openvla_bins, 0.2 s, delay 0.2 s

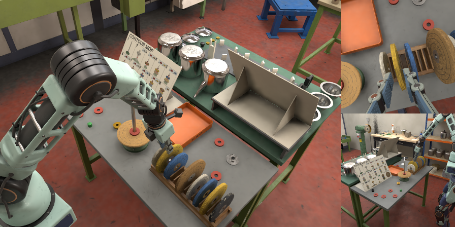R -18 126 1072, 15 55 82, 68 54 -49, 25. Base. Camera 1046, 4 -70 -71

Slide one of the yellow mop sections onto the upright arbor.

129 132 132 128 128 128 46 128 128 128
